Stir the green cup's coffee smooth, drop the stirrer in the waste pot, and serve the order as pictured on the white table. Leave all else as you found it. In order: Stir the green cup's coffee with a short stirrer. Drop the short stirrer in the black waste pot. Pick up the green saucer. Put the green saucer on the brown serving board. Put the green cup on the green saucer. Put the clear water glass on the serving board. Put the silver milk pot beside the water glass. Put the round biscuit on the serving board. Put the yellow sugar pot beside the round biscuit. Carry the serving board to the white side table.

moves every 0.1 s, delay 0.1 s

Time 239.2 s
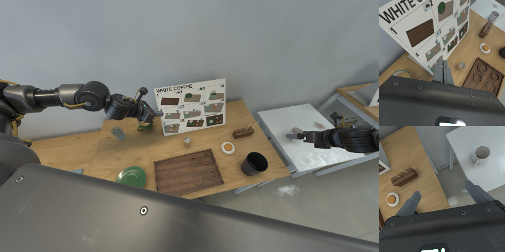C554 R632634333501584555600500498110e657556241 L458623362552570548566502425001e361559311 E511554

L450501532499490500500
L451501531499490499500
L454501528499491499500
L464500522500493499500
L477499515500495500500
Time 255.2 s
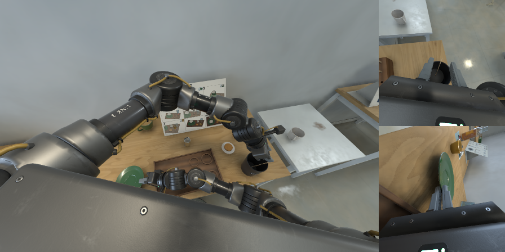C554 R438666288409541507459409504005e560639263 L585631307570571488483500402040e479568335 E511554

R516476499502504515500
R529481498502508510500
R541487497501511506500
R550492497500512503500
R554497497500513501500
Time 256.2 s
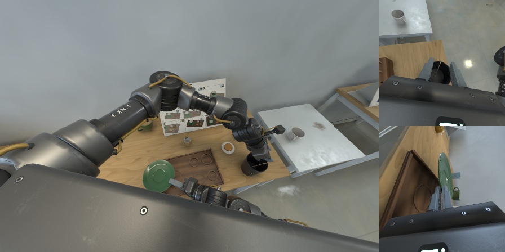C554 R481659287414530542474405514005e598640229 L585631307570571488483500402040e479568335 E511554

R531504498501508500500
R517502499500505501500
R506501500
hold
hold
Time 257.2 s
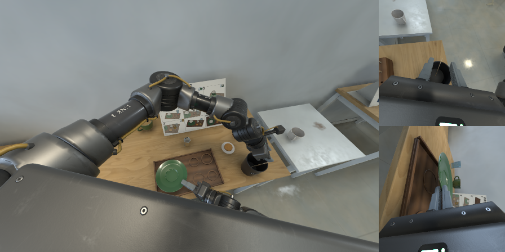C554 R490660286418530548475404516005e603637222 L585631307570571488483500402040e479568335 E511554

R506510496500500499500
R506516496498500495500
R504518497495500492500
R500515500495500491500
R497511502496500492500
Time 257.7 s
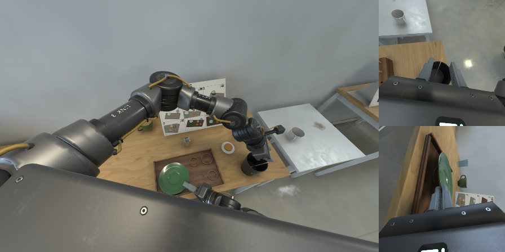C554 R492668285421540547466408521005e603637222 L585631307570571488483500402040e479568335 E511554

R496507502497500494500
R496507502496500495500
R497506501497500495500
R499506501497500495500
hold
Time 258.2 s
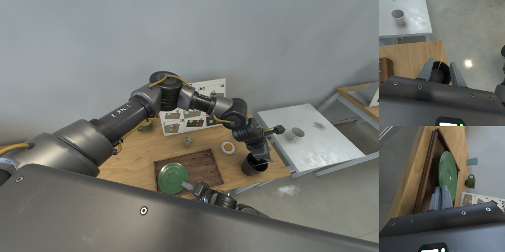C554 R491671286425548545459412525005e600638224 L585631307570571488483500402040e479568335 E511554

R499504500499500498510
R499503500499500499507
R499501500
hold
hold
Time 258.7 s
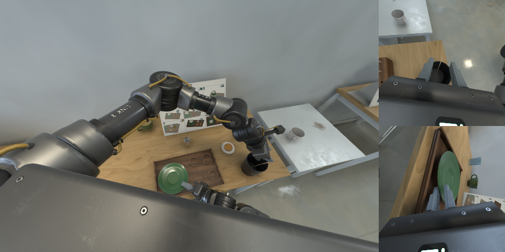C554 R491672286425550544457413526013e601639225 L585631307570571488483500402040e479568335 E511554

hold
R500500500500500500487
hold
hold
R500501500500500499500
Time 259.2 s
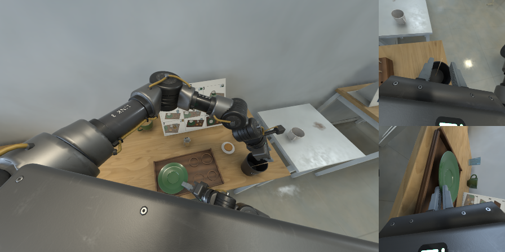C554 R491671286425549544458413526006e600639225 L585631307570571488483500402040e479568335 E511554

R499498500501500501500
R499492500503500505500
R499487500506500509500
R498484501507500512500
R498489501505500508500
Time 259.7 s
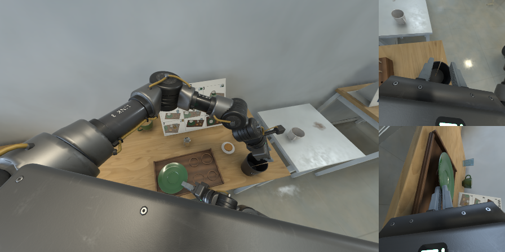C554 R491667286420538547467408520005e602638222 L585631307570571488483500402040e479568335 E511554

R499500500500500500500
R498507500497500494500
R496508502496500494500
R495506503497500495500
R495507502497500495500
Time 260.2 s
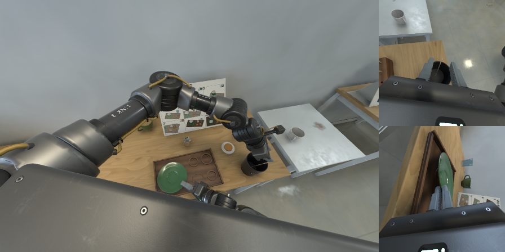C554 R489669286423544546463410523005e600639224 L585631307570571488483500402040e479568335 E511554

R496507502497500495500
R498506501497500496500
R500506500498499496500
hold
R500503500499500498510
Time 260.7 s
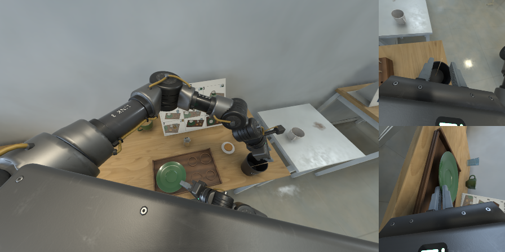C554 R489671287425549544458413525005e598639226 L585631307570571488483500402040e479568335 E511554

R499502500499500498508
hold
hold
hold
hold
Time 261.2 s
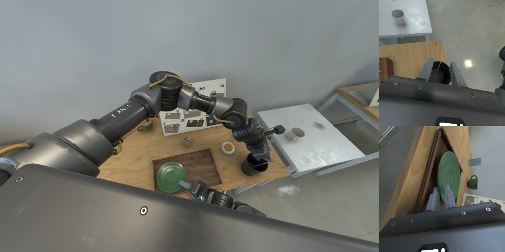C554 R489671287425550544457414526014e598640226 L585631307570571488483500402040e479568335 E511554

hold
hold
R500500500500500500487
hold
hold
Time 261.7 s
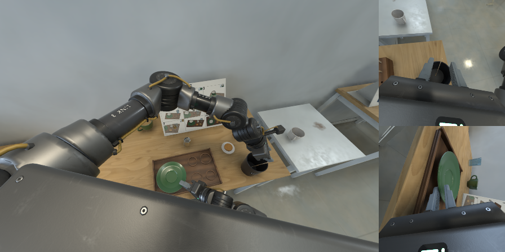C554 R489671287425550544457414526008e598640226 L585631307570571488483500402040e479568335 E511554

hold
hold
hold
R501498499501500502500
R502493498503500506500
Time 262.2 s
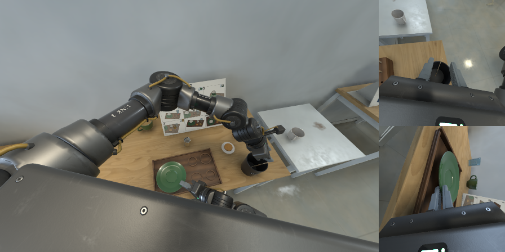C554 R489671287425548544458412525006e598639226 L585631307570571488483500402040e479568335 E511554

R504488497505500509500
R505484497507500512500
R504489498
R502500499500500500500
R498507501496500494500
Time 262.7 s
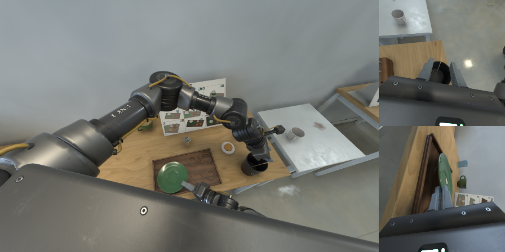C554 R490667286420537547468407519005e602638222 L585631307570571488483500402040e479568335 E511554

R496508502496500493500
R495506502498500495500
R496507502497500495500
R497506501497500495500
R499506501497500495500
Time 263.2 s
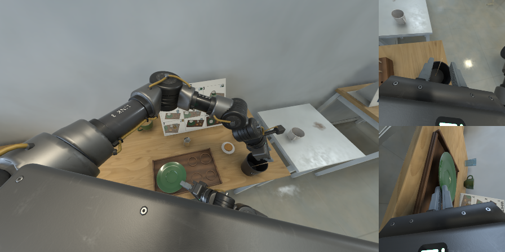C554 R489670287424547545459412524005e599639225 L585631307570571488483500402040e479568335 E511554

R500506500
hold
R500503500499500498510
R500502500499500498508
hold
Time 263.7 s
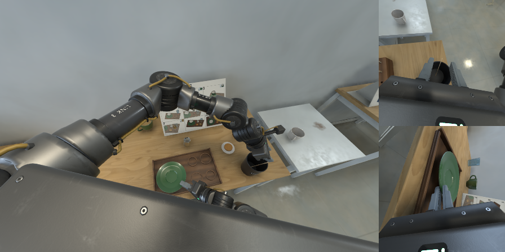C554 R489672287425550544457413525015e598639226 L585631307570571488483500402040e479568335 E511554

hold
hold
hold
hold
hold
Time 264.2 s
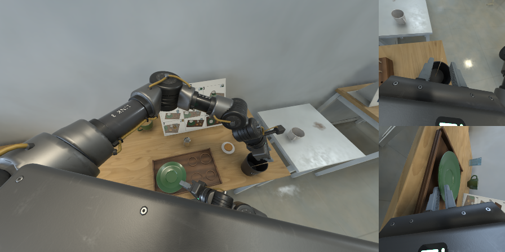C554 R489672287425550544457414526013e598640226 L585631307570571488483500402040e479568335 E511554

R501498499 L492501501500498501540
R504497497 L482502503500496501540
R509493494 L466503505500493502540
R512489492 L453505507500490504540
R512482492 L443506509501488505540
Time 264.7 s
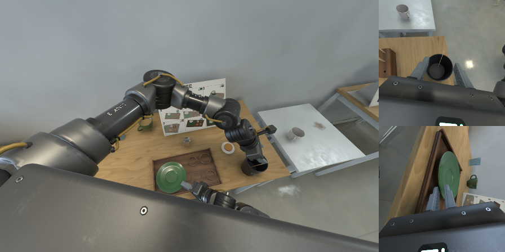C554 R492669285425550544457414526013e602638224 L573632309568573494492500400075e470568339 E511554

R509477494 L441507509500488505535
R505476497 L439507509500487505500
R502481499 L439507510500487505500
R500490500 L439507510500487505500e464492509
L439508509499487505500e465491507
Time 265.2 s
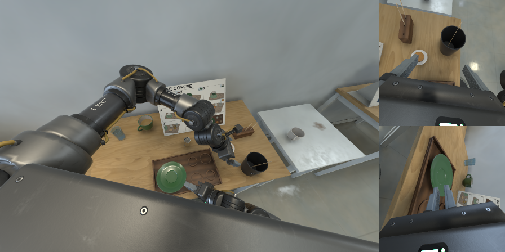C554 R495659283426551544457414526013e605636224 L543635313562578509514500401110e451567345 E511554

L439508508499487505500e465491506
L439507509499487505500e464493504
L440507509499488505500e464493502
R500500500 L439508509498487505500e462492502
L438507509498487505500e460491500
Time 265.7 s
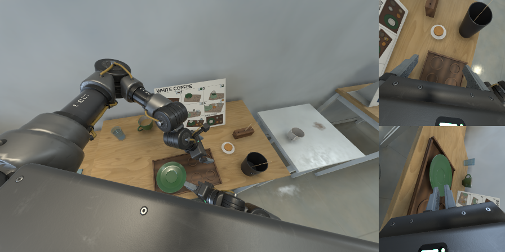C554 R495660283425550544457414526013e605636225 L512639318553583520536500407110e432563346 E511554

L438507509498487505500e457493497
L438507508498487505500e454494495
L438508508498487505500e450496491
L438507508498487504500e442498485
L439507508497487504500e439498479
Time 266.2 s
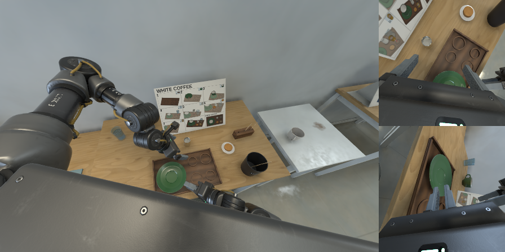C554 R495660283425550544457414526013e605636224 L481642322541587528556500417110e406561342 E511554

L439507508497487504500e439493474
L442507511497487504500e439491470
L448506520497488504500e444492467
R500500500 L456506530497489503500e454491468
L464505542497489503500e469492476
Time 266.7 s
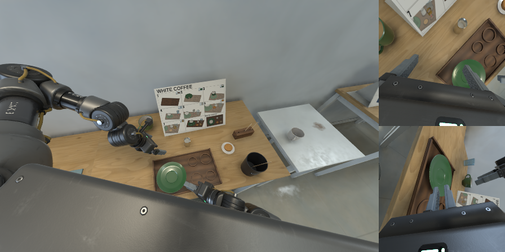C554 R495659283425550544457414526013e605636225 L452646332528591530574500432110e377558327 E511554

L470505550497490503500e482491485
L474505555497490503500e491493493
L474505555497490502500e496492497
L474505554498490502500
L474504554498489502500
